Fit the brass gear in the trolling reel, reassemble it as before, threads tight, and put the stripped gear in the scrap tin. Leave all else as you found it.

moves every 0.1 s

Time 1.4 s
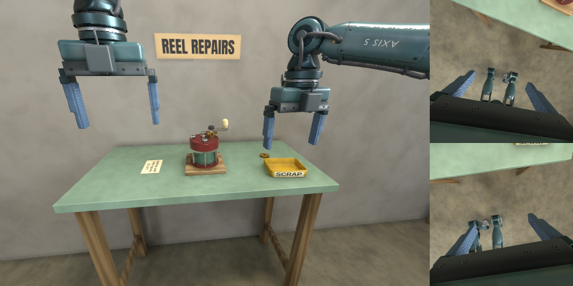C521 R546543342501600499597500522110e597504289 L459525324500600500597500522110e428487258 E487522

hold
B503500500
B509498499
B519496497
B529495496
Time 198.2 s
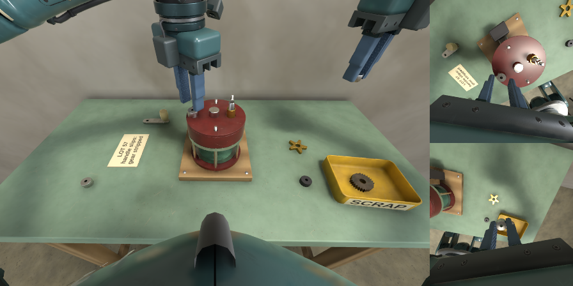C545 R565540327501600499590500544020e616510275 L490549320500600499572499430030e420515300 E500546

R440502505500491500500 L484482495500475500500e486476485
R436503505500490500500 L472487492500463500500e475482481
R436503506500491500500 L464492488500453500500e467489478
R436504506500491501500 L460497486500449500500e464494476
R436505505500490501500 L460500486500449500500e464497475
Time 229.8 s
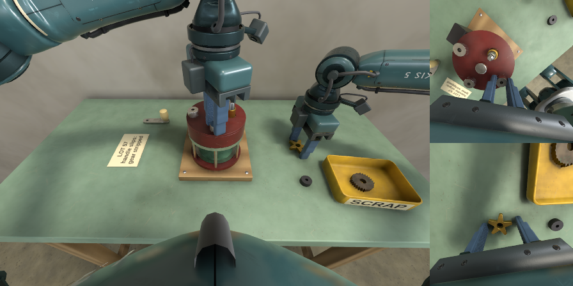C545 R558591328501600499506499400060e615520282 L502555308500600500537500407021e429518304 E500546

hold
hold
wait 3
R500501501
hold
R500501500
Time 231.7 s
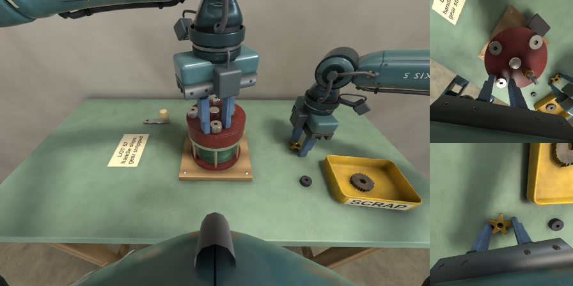C545 R558591327501600499506499400044e615520282 L502555309500600500587500549030e428507300 E500546

R500487500500498500500 L500500500500441500500e499484492
R500474500500489500500 L500500499500442500500
R501463500500477500500 L500499499500442500500
R502457500500464500500e500487494 L500500500500442500500e501483490
R503455500500455500500e499487494 L500500500501442500500
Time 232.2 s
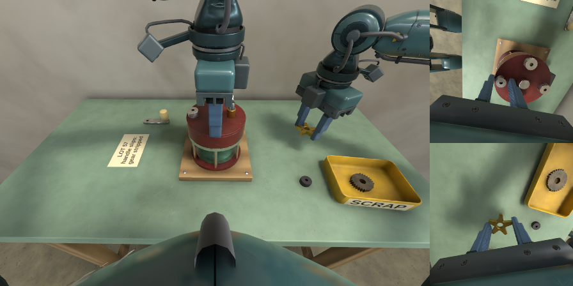C545 R559573328500600500547499412044e616516279 L502556308500600500494500600030e428499295 E500546

R505454499499451500500e499489495 L500500500501442500500
R507454499499450500500e499490495 L501500500500441500500
R509455499500450500500e500491495 L501499500500441500500
R512456498500450500500e500493496 L500500500500442500500
R517460497500450500500e502495494 L500500500500442500500
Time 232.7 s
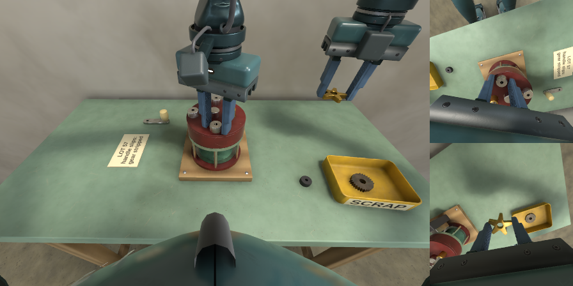C545 R564548327500600499599500487044e616510276 L502556308500600500408500539030e431489288 E500546

R521467497500452500500e504497493 L500500500500441500500
R521478497500460500500 L500499500500441500500
R517489497500470499500 L500500499500442500500
R510497499500483499500 L500500500500442500500
L500500500500442500500e514482479
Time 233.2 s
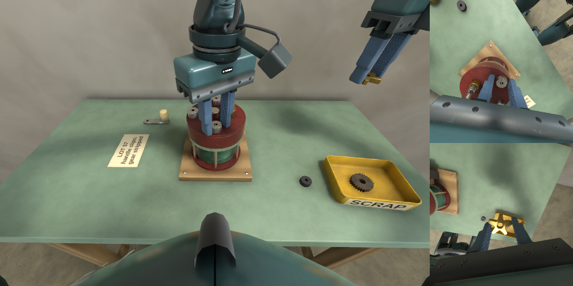C545 R573540326501600499591500541044e618511273 L502556308500600499425499434030e436480280 E500546

R500500500 L500500500500442500500
L500500500500446500500
L500500500500466500500
hold
L499500500500499500500
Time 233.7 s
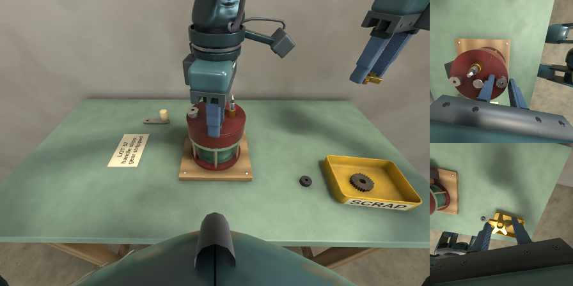C545 R572540326501600499591500541044e618511273 L502556308500600500478500402030e442474272 E500546

hold
hold
hold
L501500500500525500470
L501500500500549500500
L499500500500557500500
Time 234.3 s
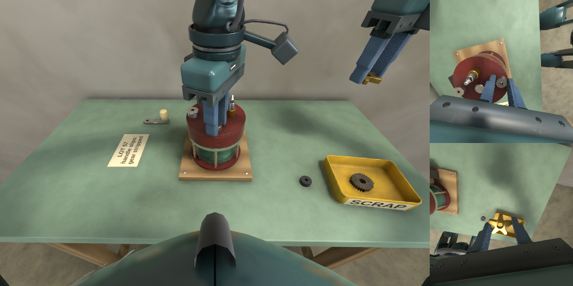C545 R572540326501600499591500541044e618511273 L502555308500600499445499417022e439476276 E500546

L500500501501558500500
L500500501501558500500
L500500501500558500500e490516516
L500500501500558500500
L501500501500558500500
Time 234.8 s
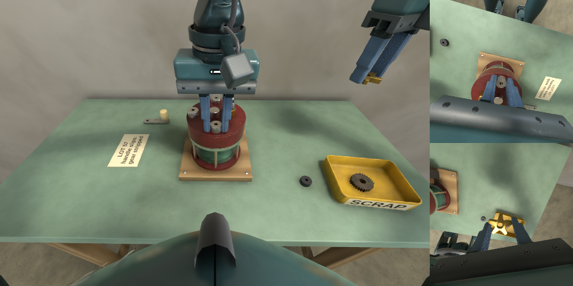C545 R572540326501600499591500541044e618511273 L502555308499600500400499501021e432486286 E500546

L501500501500558500500
L501500501500558499500e494517513
L501500501500558499500
L501500501500558499500
L501500500500558500500
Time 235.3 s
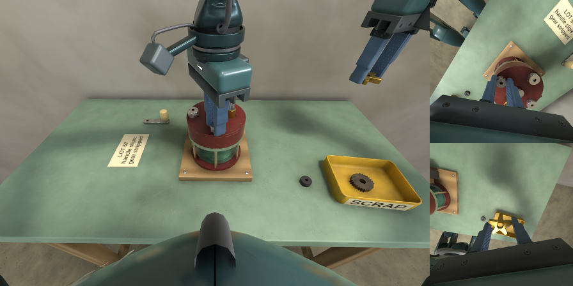C545 R572540326501600499591500541044e618511273 L502556308499600500456500590021e429496293 E500546

L501500500500558500500e499515509
L501500500500558500500
L501500500500558500500
L501500500500558500500e500514508
L501500500499558500500
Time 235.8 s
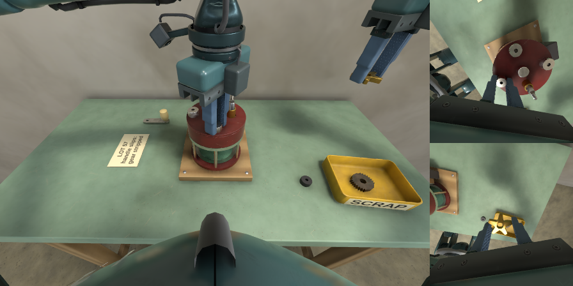C545 R572540326501600499591500541044e618511273 L502555308500600500560500580020e428504298 E500546

L501500500499558500500
L501500500500558500500e501513506
L501500500500558500500
L501500500500558500500
L501500500500558500500
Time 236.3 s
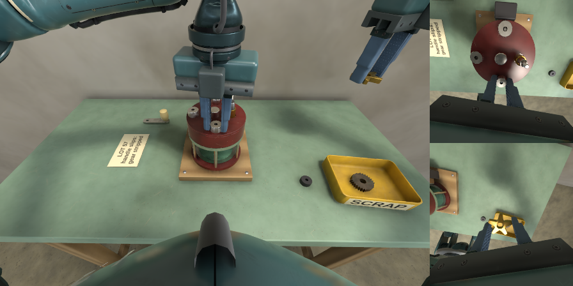C545 R572540326501600499591500541044e618511273 L502555308500600500596500471020e428513302 E500546

L500500500500558500500e503512505
L500500500500559500500
L500500500500555500500
L500500500500534500500
hold
